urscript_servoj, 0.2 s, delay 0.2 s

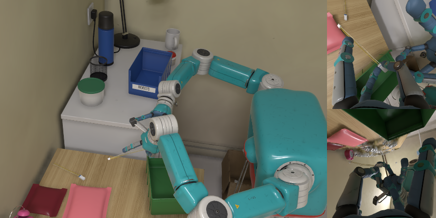R joints 94 44 -71 97 -63 24 125, 507 89 210, 13 93 -35, -46 37 81, 24, tips 0 -18 123, 96 0 109, 0 19 123, -96 0 109. L joints 89 61 -52 102 -80 76 -5, 522 134 194, 24 -46 -85, 31 -80 52, 6, tips 0 9 123, 79 0 120, 0 -10 123, -75 0 122. Torso joints 265. Camera 439 1081 1068, 4 -80 -59, -99 -11 9
servoj([1.6493, 0.7637, -1.2457, 1.6875, -1.0939, 0.4121, 2.1868]) # right
rq_move(207) # right
set_thumb([0.000, -0.018, 0.123]) # right
set_index([0.096, 0.000, 0.109]) # right
set_middle([0.000, 0.019, 0.123]) # right
set_ring([-0.096, 0.000, 0.109]) # right
servoj([1.5500, 1.0565, -0.9131, 1.7744, -1.4001, 1.3300, -0.0913]) # left
rq_move(244) # left
set_thumb([0.000, 0.009, 0.123]) # left
set_index([0.079, 0.000, 0.120]) # left
set_middle([0.000, -0.010, 0.123]) # left
set_ring([-0.075, 0.000, 0.122]) # left
set_torso([0.265])

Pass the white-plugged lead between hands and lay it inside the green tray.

servoj([1.6618, 0.7209, -1.2678, 1.6542, -1.1077, 0.3912, 2.1977]) # right
set_index([0.097, 0.000, 0.108]) # right
set_ring([-0.097, 0.000, 0.108]) # right
servoj([1.5359, 1.0774, -0.8966, 1.7875, -1.3824, 1.3195, -0.0961]) # left
rq_move(255) # left
set_thumb([0.000, 0.001, 0.118]) # left
set_index([0.079, 0.000, 0.121]) # left
set_middle([0.000, 0.003, 0.115]) # left
